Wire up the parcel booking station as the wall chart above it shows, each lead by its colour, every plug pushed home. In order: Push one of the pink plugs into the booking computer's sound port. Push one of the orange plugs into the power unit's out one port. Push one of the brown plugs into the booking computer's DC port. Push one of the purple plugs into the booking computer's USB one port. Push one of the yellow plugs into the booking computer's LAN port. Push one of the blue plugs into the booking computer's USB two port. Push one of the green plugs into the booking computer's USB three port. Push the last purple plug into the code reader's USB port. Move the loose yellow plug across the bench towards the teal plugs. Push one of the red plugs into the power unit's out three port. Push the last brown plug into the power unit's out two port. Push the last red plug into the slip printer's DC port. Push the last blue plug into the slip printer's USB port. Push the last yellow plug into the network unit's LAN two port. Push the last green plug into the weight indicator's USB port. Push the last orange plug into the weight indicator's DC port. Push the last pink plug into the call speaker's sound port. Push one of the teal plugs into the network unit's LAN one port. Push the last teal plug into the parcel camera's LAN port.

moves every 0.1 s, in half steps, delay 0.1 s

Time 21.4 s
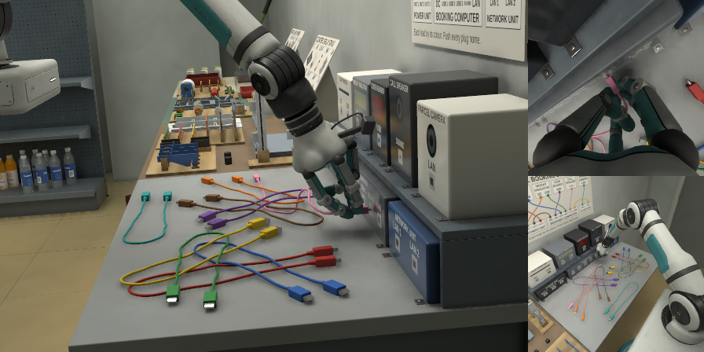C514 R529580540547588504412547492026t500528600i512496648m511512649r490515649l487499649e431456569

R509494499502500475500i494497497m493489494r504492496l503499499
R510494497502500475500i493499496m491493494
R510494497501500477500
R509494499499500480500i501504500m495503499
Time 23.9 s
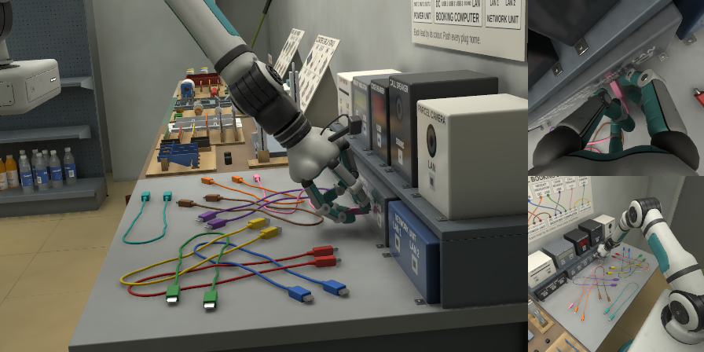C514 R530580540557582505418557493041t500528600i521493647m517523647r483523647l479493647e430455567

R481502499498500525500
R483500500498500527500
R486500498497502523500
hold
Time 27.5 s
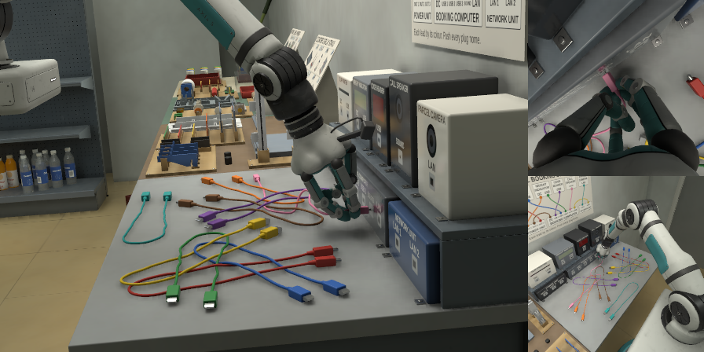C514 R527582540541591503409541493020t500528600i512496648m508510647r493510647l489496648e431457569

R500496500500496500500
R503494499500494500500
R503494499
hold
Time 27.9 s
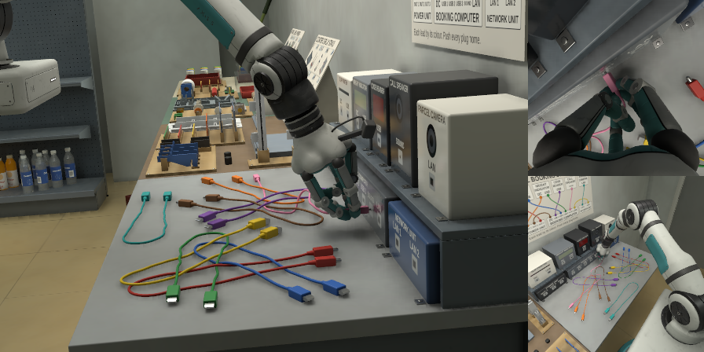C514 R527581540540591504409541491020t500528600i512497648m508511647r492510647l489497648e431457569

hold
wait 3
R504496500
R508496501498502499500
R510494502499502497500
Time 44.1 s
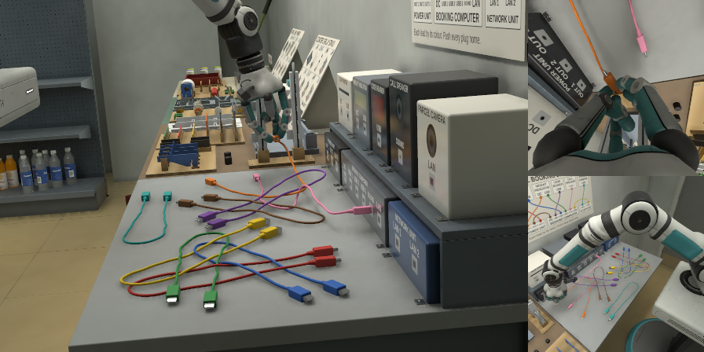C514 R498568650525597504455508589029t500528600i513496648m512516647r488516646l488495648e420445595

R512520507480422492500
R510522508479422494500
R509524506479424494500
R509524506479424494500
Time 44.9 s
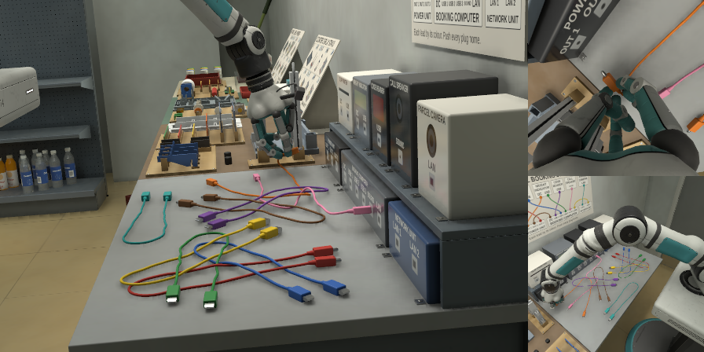C514 R504580653529596503404529498029t500528600i512496648m512516647r488516646l488496648e424456600

R517522500496486498500
R505506498
hold
hold
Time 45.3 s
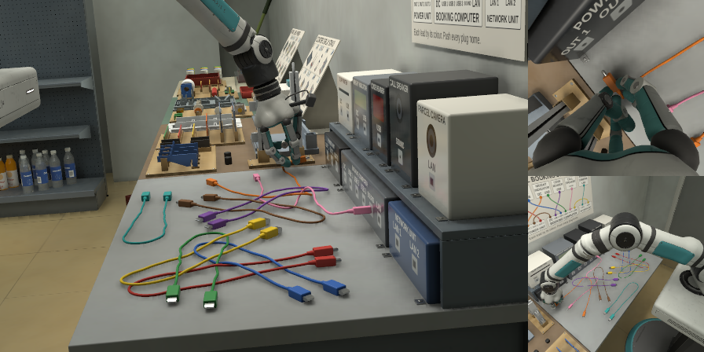C514 R507583654529596503405529492029t500528600i512496648m512516647r488516646l488496648e426460600

hold
hold
R498498499
R498498499500500500500
hold
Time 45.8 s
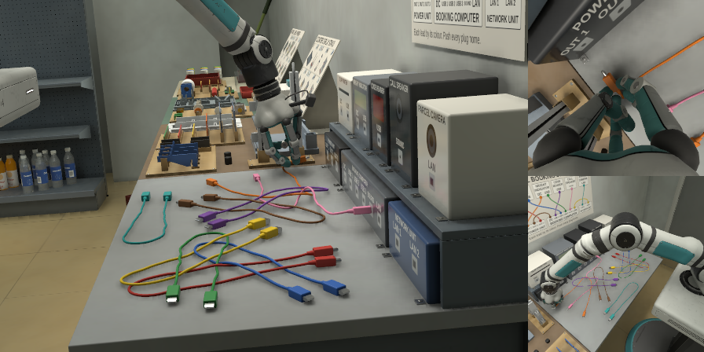C514 R507583654529596503405529492029t500528600i512496648m512516647r488516646l488496648e426460600

hold
hold
hold
R514500497501498487500
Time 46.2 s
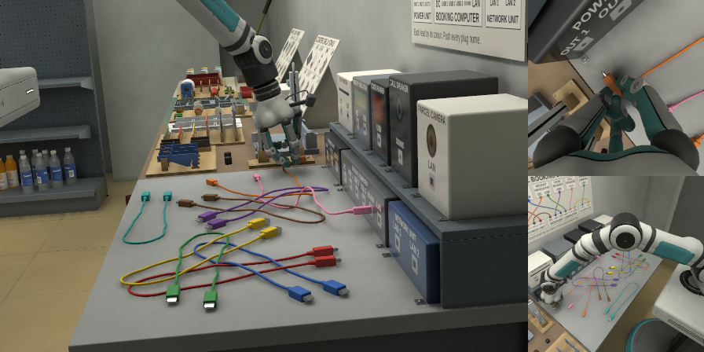C514 R507583654529596503405529492029t500528600i512496648m512516647r488516646l488496648e426460600

R531504498502498475500
R532502500501498481500
R526500500
R524496499
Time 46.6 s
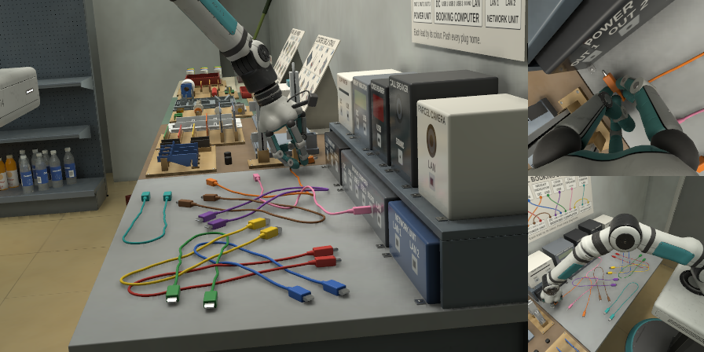C514 R513584654540592504409540491029t500528600i512496648m512516647r488516646l488496648e427462600

R520498499
R515498500
R512496498501500498500
R507492499
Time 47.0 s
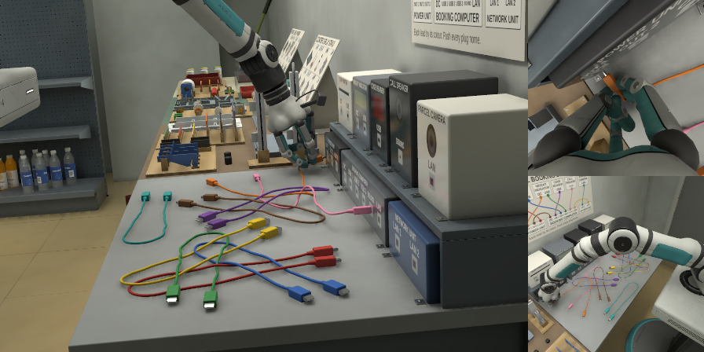C514 R517584654540592504409540491029t500528600i512496648m512516647r488516646l488496648e428465600

R503488499i496500498l503500498
R501484498i494500497l505500497
R501484498500502500500i491499496l508499496
R501488498i489498494l511498495
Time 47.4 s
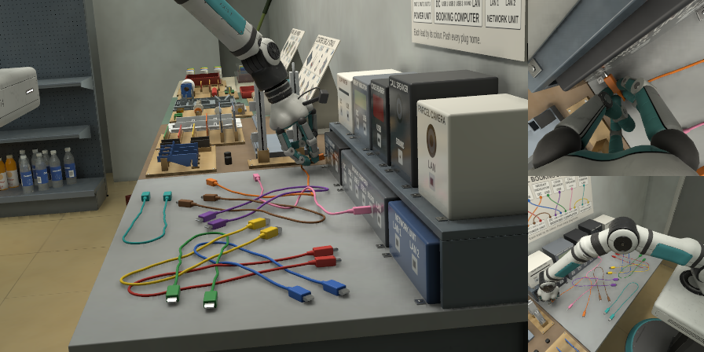C514 R518582654540591504409540491029t500528600i512498648m512516647r488516646l487498647e428464600

Ri487497493l512497495
Ri486497493l512496495
hold
hold
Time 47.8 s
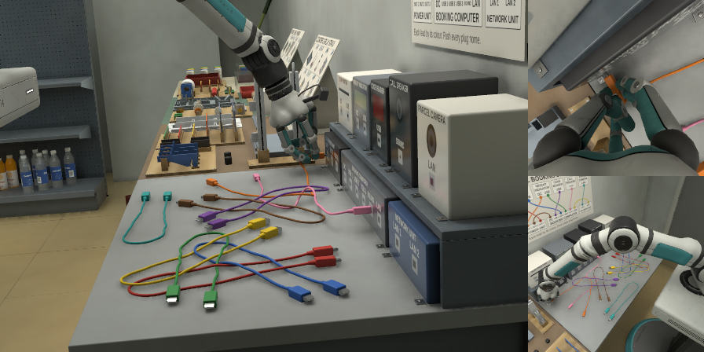C514 R518581654540592503409540492029t500528600i511496647m512516647r488516646l487496648e428463600

hold
hold
hold
Ri497502499m497495500r504495500l506501498
Ri495503498l508502496
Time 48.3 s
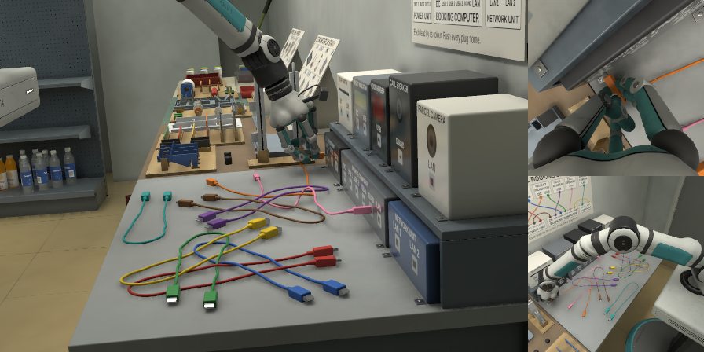C514 R518581654540592503409540492028t500528600i512496648m511515647r489515647l487496648e428463600

Ri493503497r503496500l511502494
Ri490502496m497497499r502497500l513501493
Ri489501495m495495498r503496499l513500493
Ri486500493m493494497r504495498l514499493
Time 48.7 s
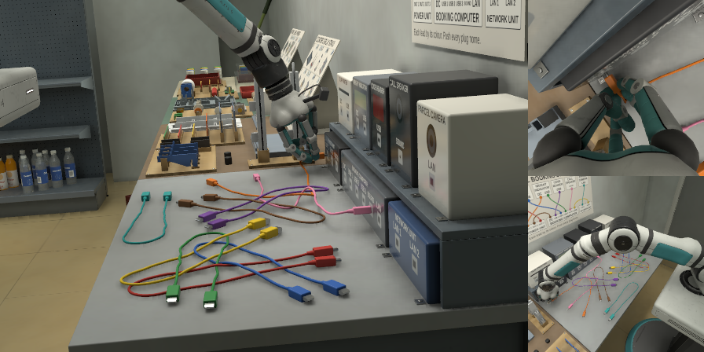C514 R518581654540592503409540492024t500528600i513498649m510513648r491512648l488498647e428463600

hold
hold
Ri496500497m498499498r502500498l504500498
Ri495499497m498500498r502502498l505501497
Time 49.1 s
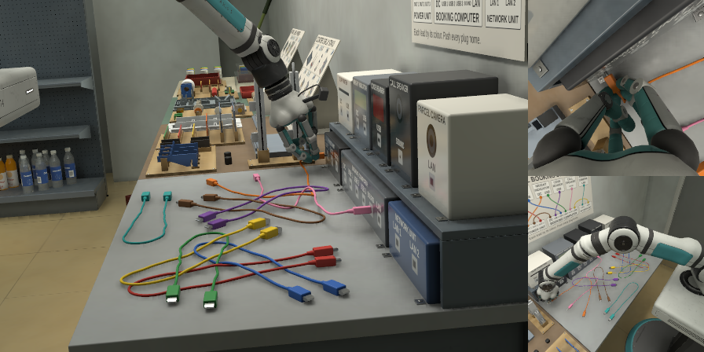C514 R518581654540592503409540492023t500528600i513497648m510512648r490511648l488497648e428463600

Ri494499496m498501498l507501496
R499496497i490499495m496500497r504501498l510501495
Ri488499494m495498497r505499499l512500494
R503496499i487498494m493497497r505498499l512499494
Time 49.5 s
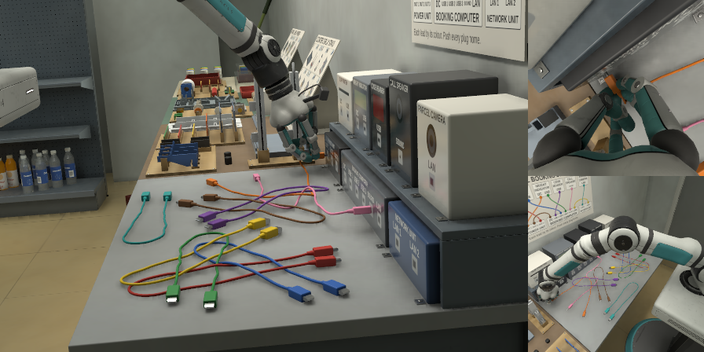C514 R518581654540592503409540492024t500528600i512497647m510513646r491513646l488497647e428463600

R507498499
R509494499502502496500
R509490499502502494500
R511488500501500492500i496500499m498497501r501497500l504499499
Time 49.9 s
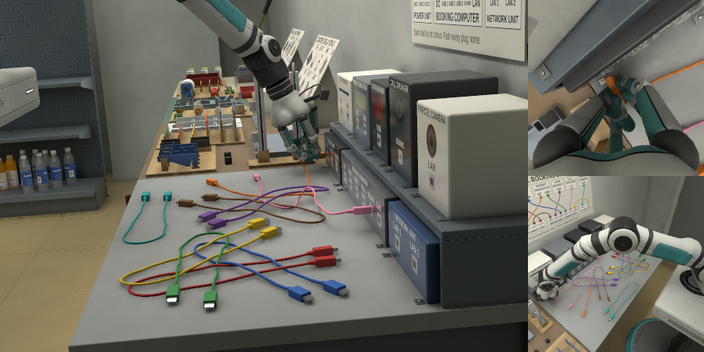C514 R519581654541591503409541493024t500528600i512497647m509513646r491513647l488498647e428464600

R513488499500500489500i494500498m497495499r501496499l506498498
R512490498501500481500i491499497m497495500r502494498l509496497
R512492498503500471500i488498495m496492497r503490495l512495495
R511492500504500469500i487497494m495489495r504487494l514495494
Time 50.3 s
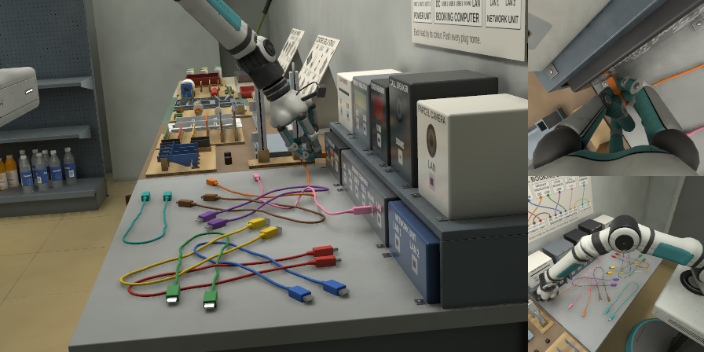C514 R520579654552585504415552493026t500528600i512497648m509515649r490515648l487497648e426461601

R509494499503500471500i486496493m496488494r504487493l515495492
R510492502503500477500
hold
Ri497502497m499498498r502499499l503504498
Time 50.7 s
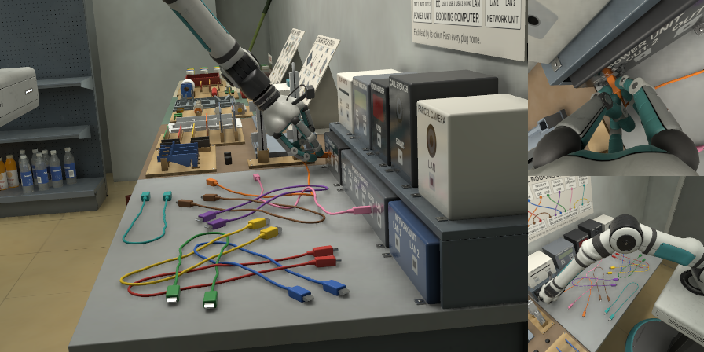C514 R519580654562578505422563493024t500528600i512495649m509513648r490512647l490492647e425461602

Ri497504497r503498499l503509498
R513492499i497506497m499495497r505495498
Ri497506497m497488495r504490497l499509500
Ri506500500m502499498r500497498l493503500
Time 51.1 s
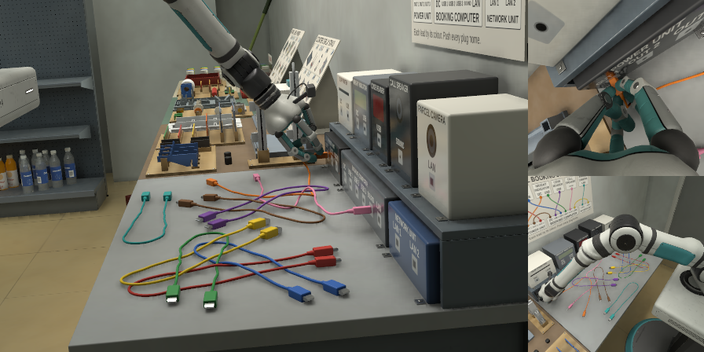C514 R520579654563578505423563494031t500528600i510499646m511519649r491519650l492499646e425460602

Rm505502500r496501500l493501501
Ri505496501m505504500r494503500l494498501
Ri505496500m505506501r493502500l496495500
Ri506496500m501504500r496503499l496494500
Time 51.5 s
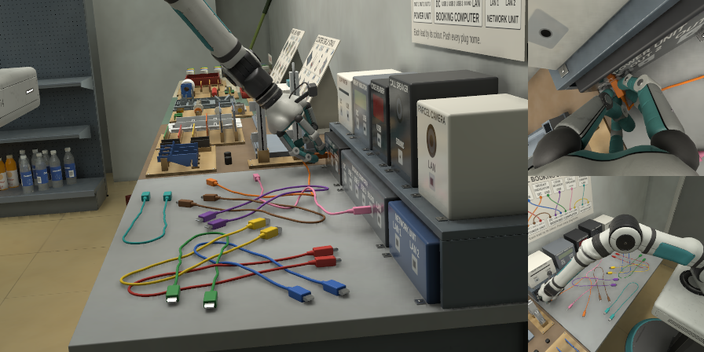C514 R522579654563577505423564494039t500528600i515496646m516523649r485522649l486498647e425461602

Rm498501500r500502499l495496500
Rm499499499r501500499l495497500
Ri502499501m500498498r500500499l496498500
Rm501499498r499500498l497499500
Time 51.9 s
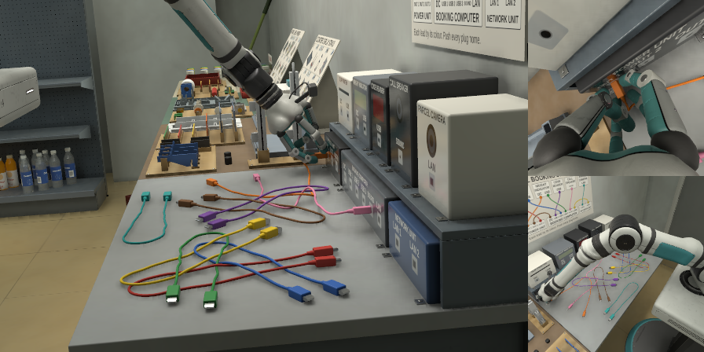C514 R522579654564577505423564494040t500528600i520494646m515523648r485523648l480493646e425461602

hold
Rm501500499r499500499
hold
Rm501500500
R494494498
R477482497
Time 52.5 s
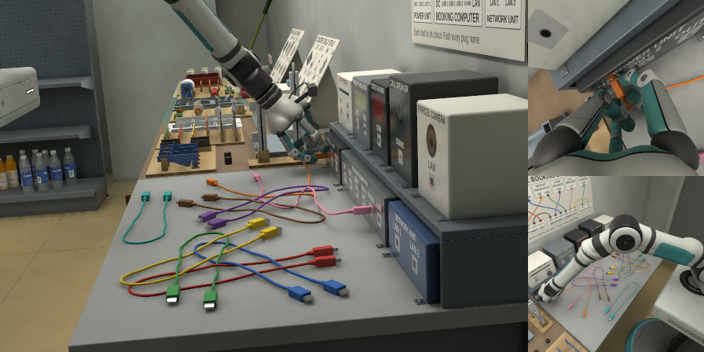C514 R521579654564577505423564494040t500528600i521493647m516523647r483523647l479493646e425460602

R459468494503502499500
R457458495514520502500
R463456496528540505500
R467466497537556509500
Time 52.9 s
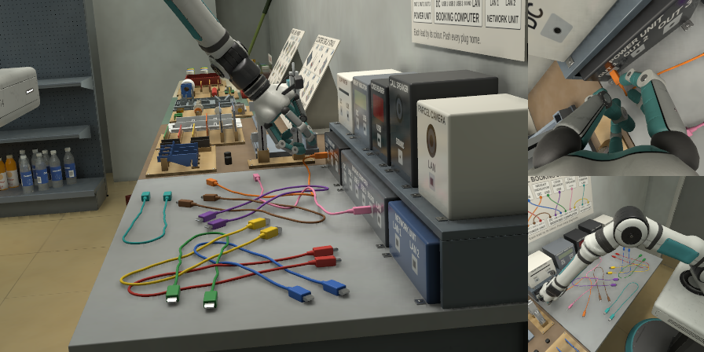C514 R514571654563577504423563511040t500528600i521493647m517523647r483523647l479493646e420451601

R467476495543564511500
R467484495545568512500
R465488496543568511500
R463492496541570510500
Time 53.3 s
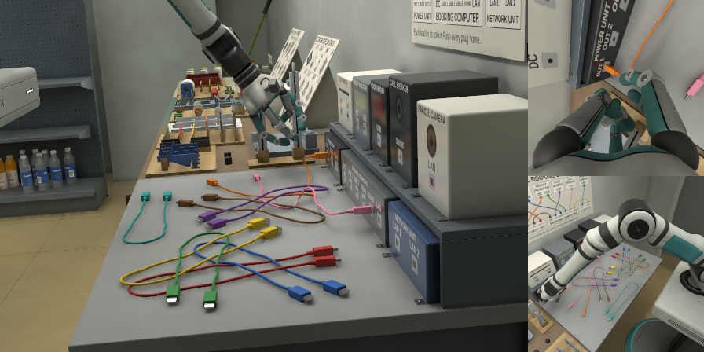C514 R507568653558582500437544564040t500528600i521493647m517523647r483523647l479493646e417447601

R463494496540570512500
R463494496539570511500
R463496496537572511500
R463498496537572511500
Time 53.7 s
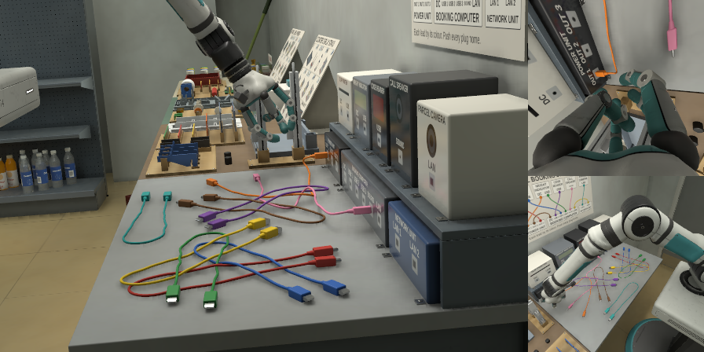C514 R499567652550587496479517596040t500528600i521493647m517523647r483523647l479493646e414444601

R463496496537572511500
R464496494534574512500
R464496494532574511500
R465496496530574510500
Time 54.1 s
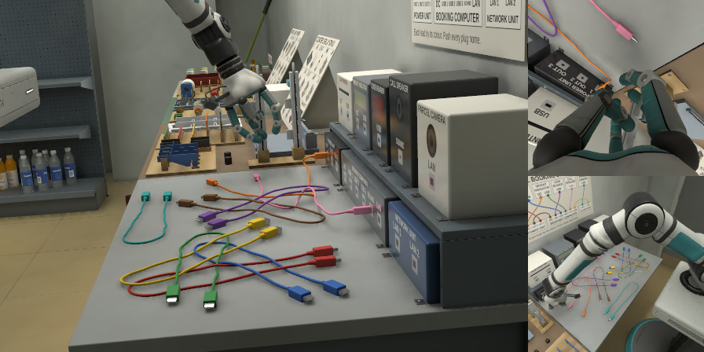C514 R491567652540591494532492594040t500528600i521493647m517523647r483523647l479493646e413442600

R465496496528576511500
R465496495527576513500
R465496495527576513500
R464496494525576512500
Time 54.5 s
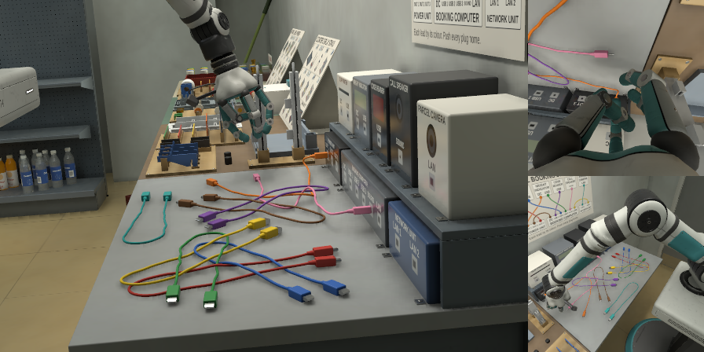C514 R483567651528596494578481559040t500528600i521493647m517523647r483523647l479493646e412440599

R464498494521578513500
R465496495520578515500
R465496496517578516500
R465496495516578515500
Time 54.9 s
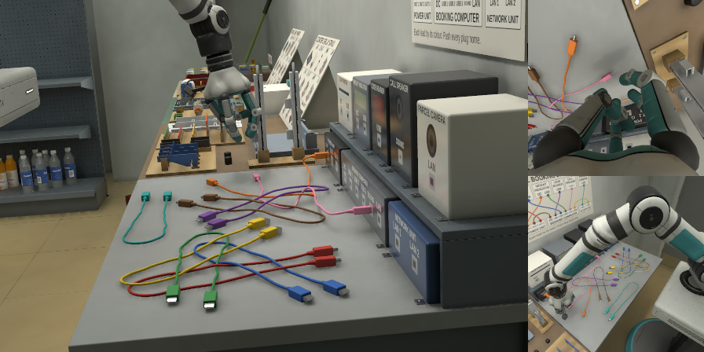C514 R476567650515599495599485504040t500528600i521493647m517523647r483523647l479493646e412438598

R465498495515578517500
R464498494512578518500
R467498495510574517500
R480496496506546511500
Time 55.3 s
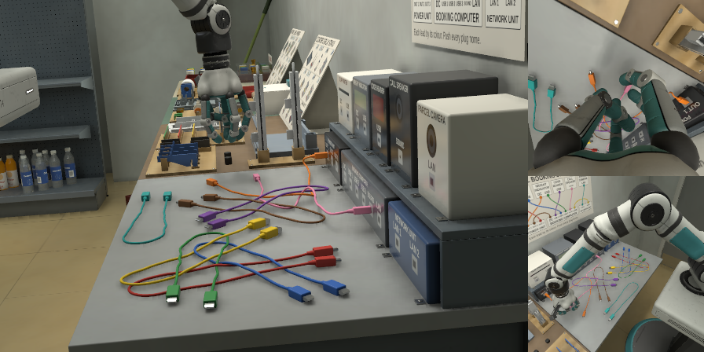C514 R468567650501600499586498449040t500528600i521493647m517523647r483523647l479493646e412437596

R493496497502516505500
hold
R498498499500500500500
hold
hold
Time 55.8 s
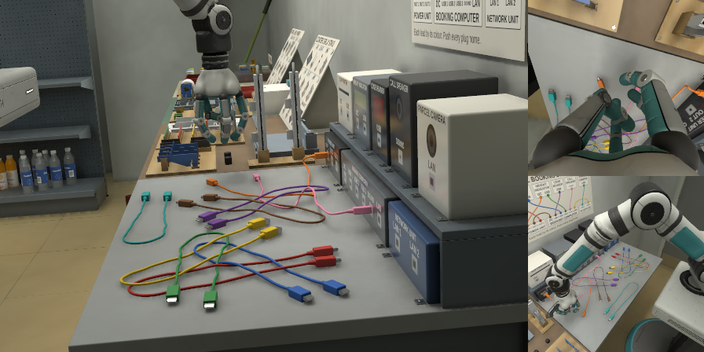C514 R467567650499600500582501442040t500528600i521493647m517523647r483523647l479493646e412437596

R499498497 B500499500
B500493500
B500481500
B501467500
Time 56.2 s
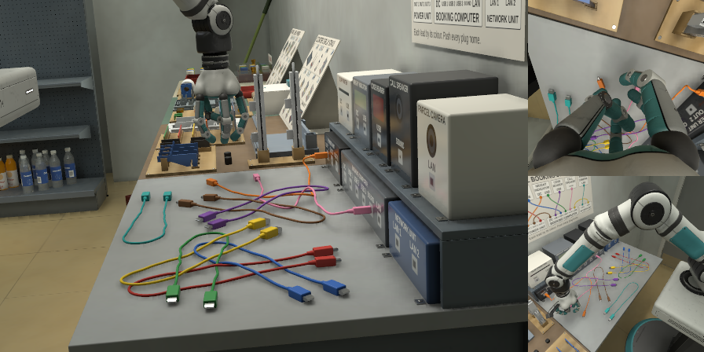C514 R467567649499600500582501442040t500528600i521493647m517523647r483523647l479493646e412437592

B501454500
B501445500
B501440500
B501438499
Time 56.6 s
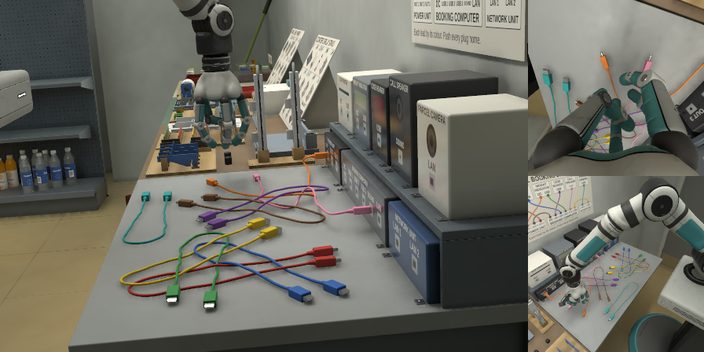C514 R469567627499600500582501442040t500528600i521493647m517523647r483523647l479493646e415437570

B500439499
B500444500
B501452500
B501463500
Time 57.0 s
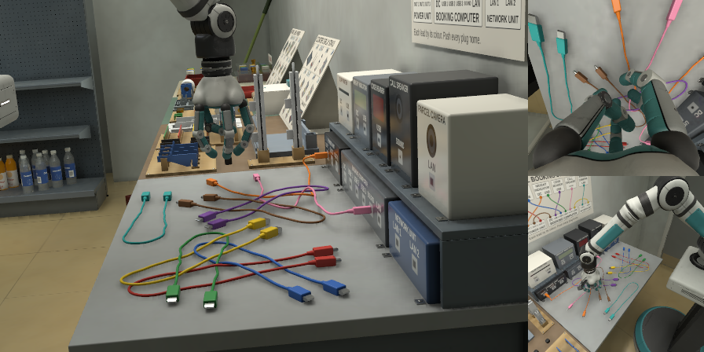C514 R471567602499600500582501442040t500528600i521493647m517523647r483523647l479493646e417437547

B500476500
hold
hold
hold
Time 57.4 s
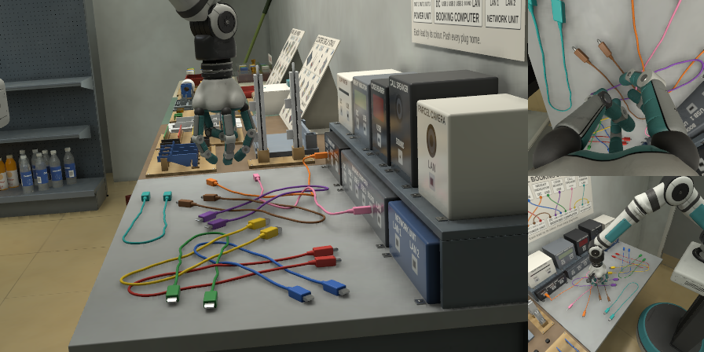C514 R472567594499600500582501442040t500528600i521493647m517523647r483523647l479493646e417437541

hold
hold
hold
hold
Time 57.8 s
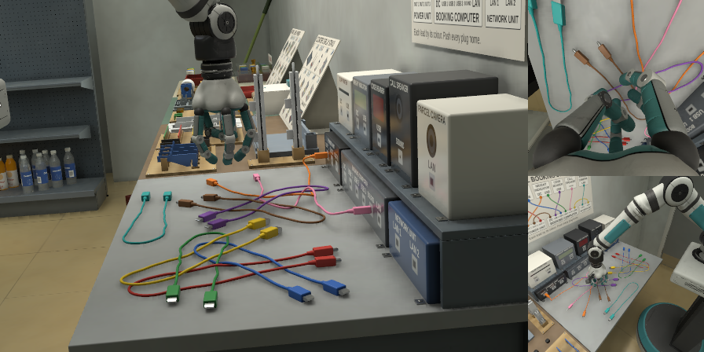C514 R472567595499600500582501442040t500528600i521493647m517523647r483523647l479493646e417437540

hold
R497528507
R496554516
R497544514
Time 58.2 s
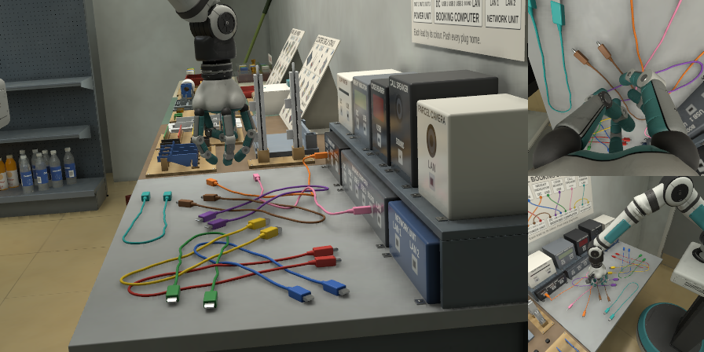C514 R472571596499600500582501442040t500528600i521493647m517523647r483523647l479493646e419441543

hold
hold
R497498497
hold
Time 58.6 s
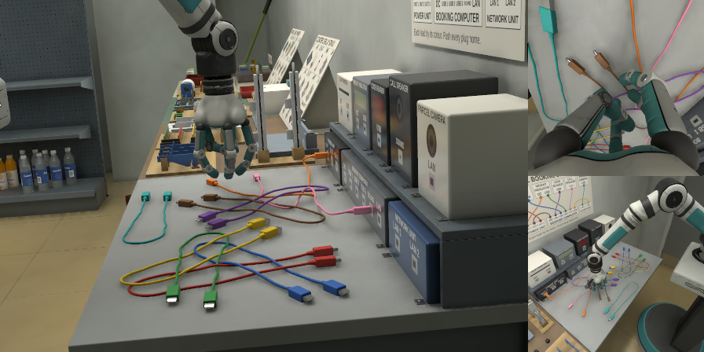C514 R472574597499600500582501442040t500528600i521493647m517523647r483523647l479493646e419442544

hold
Rm496495500r503495500
hold
Rm496495499r504495500
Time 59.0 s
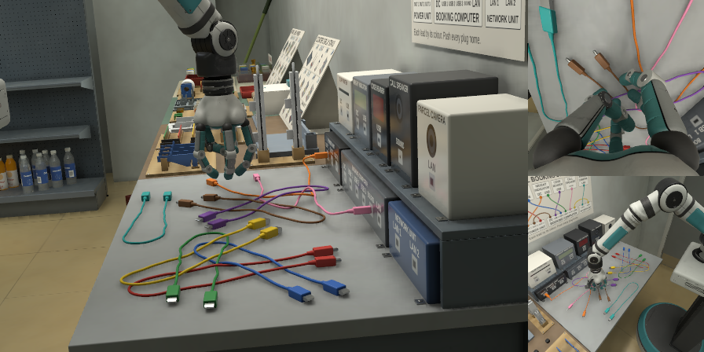C514 R472575597499600500582501442037t500528600i521493647m515521647r485521647l479493646e419442544

Rm498497500r503497500
Rm499498500r502498500
hold
hold
